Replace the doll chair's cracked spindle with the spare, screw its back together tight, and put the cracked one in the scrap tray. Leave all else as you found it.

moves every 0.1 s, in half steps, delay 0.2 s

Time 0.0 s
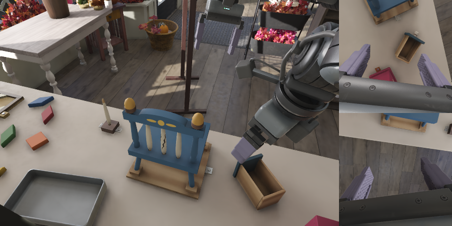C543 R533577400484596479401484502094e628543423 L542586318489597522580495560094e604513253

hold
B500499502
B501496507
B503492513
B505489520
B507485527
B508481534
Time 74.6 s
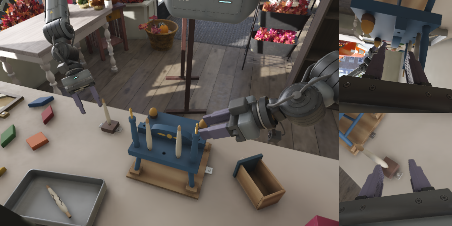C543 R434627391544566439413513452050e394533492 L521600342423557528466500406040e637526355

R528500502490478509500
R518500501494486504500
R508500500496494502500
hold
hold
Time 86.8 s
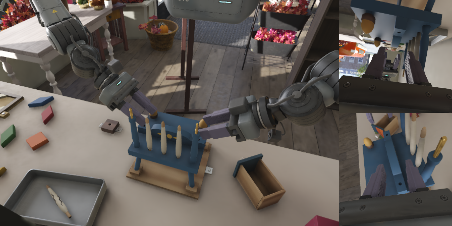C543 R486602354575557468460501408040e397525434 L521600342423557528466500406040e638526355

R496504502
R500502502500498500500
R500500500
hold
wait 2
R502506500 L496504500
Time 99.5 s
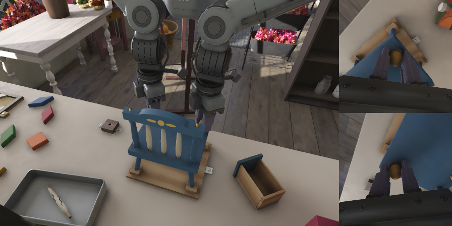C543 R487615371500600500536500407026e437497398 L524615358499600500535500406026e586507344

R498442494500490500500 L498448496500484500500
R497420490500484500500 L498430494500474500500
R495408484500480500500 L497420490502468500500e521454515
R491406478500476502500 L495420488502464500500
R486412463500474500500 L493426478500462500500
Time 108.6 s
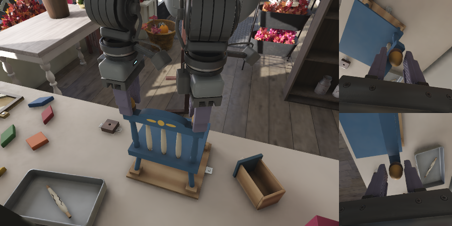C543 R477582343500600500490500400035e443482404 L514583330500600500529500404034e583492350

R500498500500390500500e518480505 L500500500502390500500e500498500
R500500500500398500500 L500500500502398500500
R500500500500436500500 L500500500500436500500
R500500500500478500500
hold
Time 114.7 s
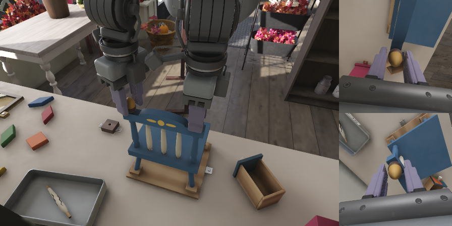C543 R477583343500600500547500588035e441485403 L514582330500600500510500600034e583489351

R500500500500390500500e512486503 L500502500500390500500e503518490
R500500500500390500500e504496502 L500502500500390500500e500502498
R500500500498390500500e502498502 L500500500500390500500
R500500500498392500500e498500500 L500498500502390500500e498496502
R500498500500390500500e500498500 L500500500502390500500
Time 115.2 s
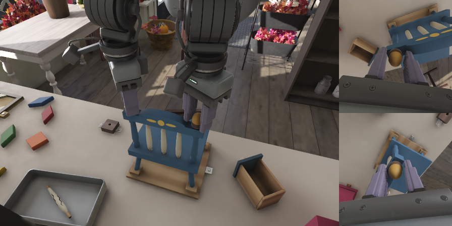C543 R477583343500600500448500585035e443482404 L514583330500600500419500559034e584493349

R500498498500390500500e502500500 L500500500500390500500e498498500
R500500500500390500500e498506498 L500500500500390500500e500500500
R500500502500390500500e498502500 L500498502500390500500e498496502
R500500500498390500500e500500500 L500500500500390500500e498498500
R500500500498390500500e500500500 L500500500500392500500e498498500
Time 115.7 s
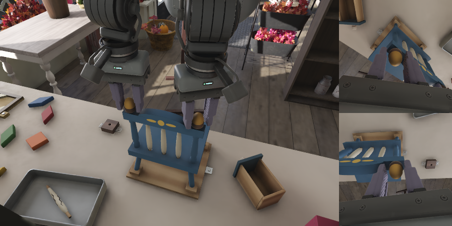C543 R477582343500600500400500498035e443482404 L514582330499600500408499460034e584492349

R500500500500390500500e502498500 L500500500502390500500e498500500
R500500500500390500500e502502498 L500500500502390500500e498498502
R500500500500390500500e502500500 L500500500500390500500e500500500
R500500500500390500500e502500500 L500500500500390500500e502504498
R500500500500390500500e500500500 L500500500500390500500e500502498
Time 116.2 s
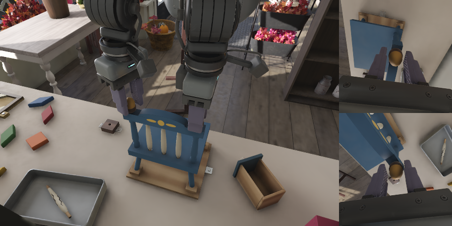C543 R477583343500600500451500413035e443482404 L514582330500600500488500401034e583492350

R500500500500390500500e502496500 L502500500500390500500e500502500
R500500500500390500500 L500500500500390500500e498496502
R500500500500390500500 L500500500502390500500
R500500500500398500500 L500500500502398500500e504516492
R500500500500436500500 L500500500500436500500
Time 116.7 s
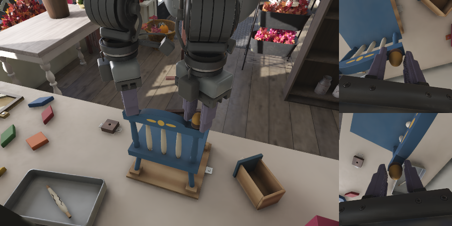C543 R477583343500600500551500414035e446479405 L514582330500600500579500439034e584493349

R500500500500478500500 L500500500
L500500500500496500500
R500500500500500500465 L500500500500500500466
L500500500
hold
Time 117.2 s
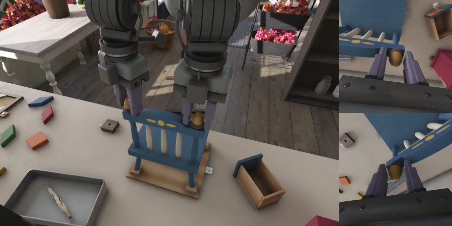C543 R477583343500600500573500432035e448477405 L514582330500600500593500465034e584495348

hold
hold
hold
R500500498500508500500 L500500500500508500500
R500500498500546500500 L500500500500546500500
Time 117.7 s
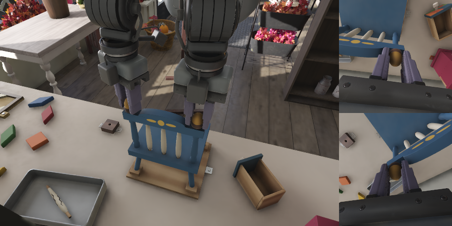C543 R477583343500600500573500432026e448477405 L515582330500600500593500464025e584495348

R500500498500588500500 L500500500500588500500e495480510
R500500498500608500500 L500500500500606500500
R500500500500610500500 L498500500500608500500
R500500500500610500500 L498500500500610500500e493474514
R500500500500610500500 L498500500500610500500
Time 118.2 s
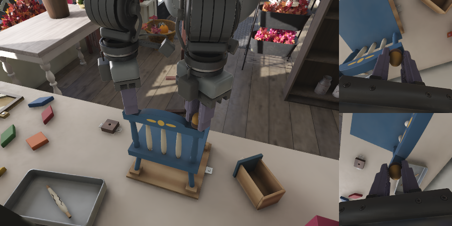C543 R477583342500600500506500400026e443483404 L515583330500600500544500410025e583491350

R500500500500610500500 L498500500500610500500
R500500502500610500500 L498500500500610500500e491474517
R500500502500610500500 L498500500500610500500
R500500502500610500500 L498500502500610500500e494486508
R500500502500610500500 L498500502500610500500
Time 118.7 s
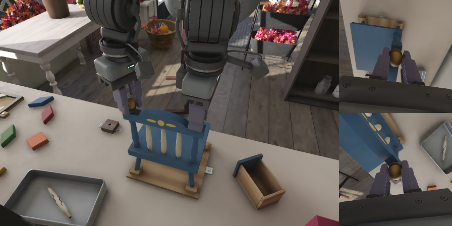C543 R477583342500600500417500445026e438490402 L515583329500600500444500417025e580483355

R500500502500610500500e494508500 L498500502500610500500e500498502
R500500502500610500500e500498502 L498500502500610500500
R502500502500610500500e500496502 L500500502500610500500e502500500
R502500502500608500500e500500500 L500500502500610500500e506506494
R502500502500608500500e500498502 L500500502500610500500
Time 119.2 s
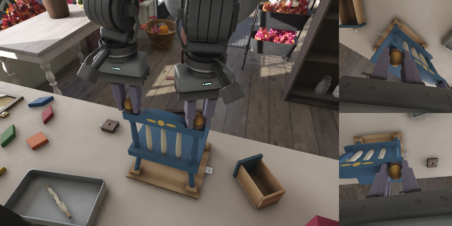C543 R477583342500600500410500544026e436493401 L514583329500600500400500506025e580482356

R502500502500610500500e500500500 L500500502500610500500e502502500
R502500502500610500500e500500500 L500500502500610500500
R504500502500610500500e500500500 L500500502500610500500e502504498
R504500502500610500500e502496500 L500500502500610500500e504508494
R504500500500610500500e500498500 L500500502500610500500e502502498
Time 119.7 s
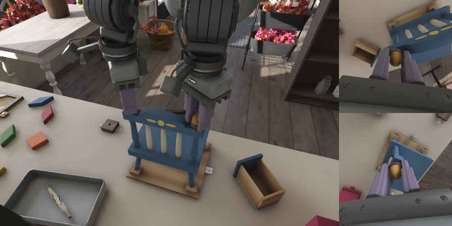C543 R477583342500600500493500600026e436493401 L514583329500600500455500589025e580482356

R504500500500610498500e502498500 L500500502500610500500e502502498
R504500500500610498500e500500500 L500500502500610500500
R504500500500610500500e500500500 L500500500500610500500e500498500
R504500500500610500500e500502500 L500500500500610500500e502502498
R502500498500608500500 L500500500500608500500e502502500
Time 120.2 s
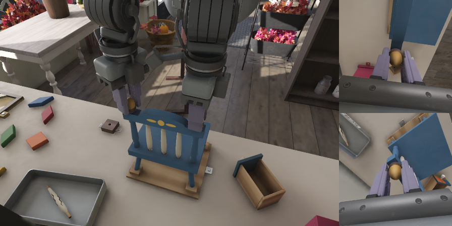C543 R477583343500600500582500557026e436493401 L514583330500600500555500584025e580482356

R502500498500608500500e498504500 L500500500500610500500
R502500498498602500500e498500500 L500500500500602500500
R502500498498564500500 L500500500500564500500
R502500498498524500500
hold
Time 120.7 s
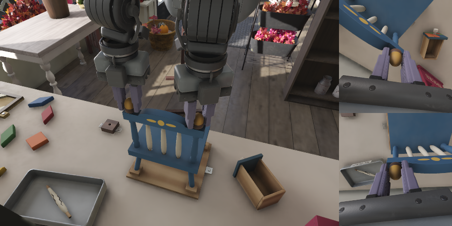C543 R477583343500600500596500472026e435494401 L514583330500600500599500510025e578480358

L500500500500500500500
R500500498500498500510 L500500500500500500510
R500500498500498500509 L500500500500500500509
hold
hold
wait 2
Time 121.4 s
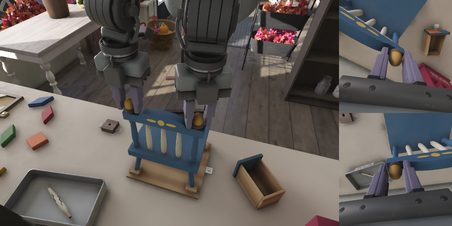C543 R477583342500600500595500470035e435494401 L514583330500600500600500509035e578479358

R500500500500492500500 L500500500500492500500
R500500500500454500500 L500500500500454500500
R500500500500412500500e510478507 L500500500500412500500
R500500500500392500500 L500502498500394500500
R500500500500390500500 L500500500500390500500
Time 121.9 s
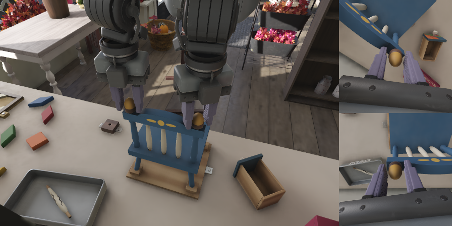C543 R477583342500600500600500504035e436492401 L514583330500600500591500542034e580482356

R502500500500390500500e514474507 L500500500500390500500
R500500500500390500500 L500500500500390500500
R500500500500390500500e519472509 L500500500500390500500
R500500500500390500500 L500500500500390500500
R500498500500390500500 L502500500500390500500
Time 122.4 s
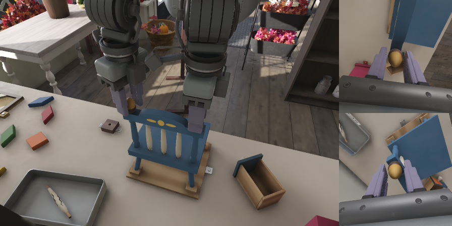C543 R477583343500600500547500588035e441485403 L514583330500600500510500599034e583489351

R500500500500392500500e508488504 L500500500500390500500e504516492
R500500500500392500500e500498500 L500500498500390500500e498500500
R500500500500390500500 L500500500500390500500
R500500500500390500500e498500500 L500500500500390500500e500500500
R500500500500390500500 L500500500502392500500e498498500
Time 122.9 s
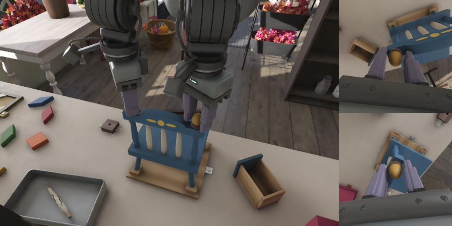C543 R477583342500600500448500585035e444482404 L514583330500600500419500559034e584493349

R498500500500390500500e498500500 L500500500502392500500e498494502
R500498500500390500500e490510499 L500500500500390500500
R500500500500390500500 L500500500500390500500e498498502
R500500500500390500500e500498502 L500500500500390500500
R500500500500390500500e496504500 L500500500500390500500e498500500
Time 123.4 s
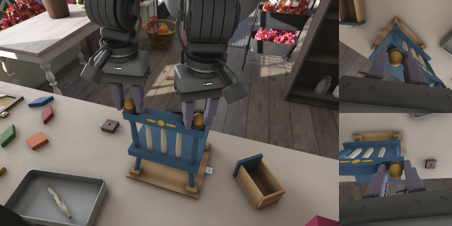C543 R477583343500600500400500499035e443482404 L514583329499600500408500461034e584493349

R500500500500390500500e498500500 L500500500500390500500e500500500
R500500500500390500500e498500500 L500500502502390500500e498496502
R500500500500390500500 L500500500502390500500e500498500
R500500500500390500500e500498502 L500500500500390500500e498498502
R500500500500390500500e496504500 L500500500500390500500e500500500
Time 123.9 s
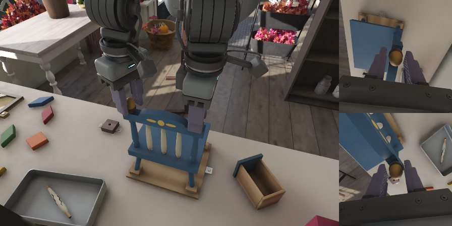C543 R477583343500600500451500413035e444482404 L514583330500600500488500401034e583493349

R500502500500390500500e500500500 L500500500500390500500e500498500
R500498498500390500500 L500498500500390500500e500500500
R500500500500390500500 L500500500500390500500
R500500502500398500500 L500502500502398500500e504518492
R500500500500436500500 L500500500502436500500
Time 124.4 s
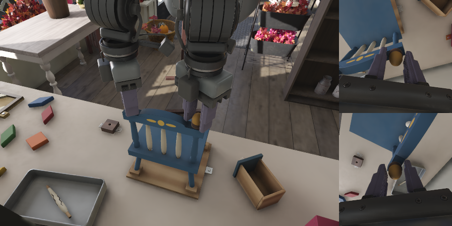C543 R477583342500600500550500414035e446480405 L514583330500600500579500439034e584494349

R500500500500478500500 L500498500500478500500
hold
R500500500500500500465 L500502500500500500465
hold
L500500500
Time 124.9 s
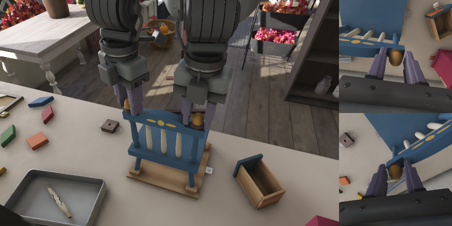C543 R477583343500600500573500432035e447478405 L514583330500600500593500464034e584495348

hold
hold
hold
R500500500500508500500 L500500500500508500500
R500500500500544500500 L500500500500544500500
R500500500500582500500 L500500500500582500500
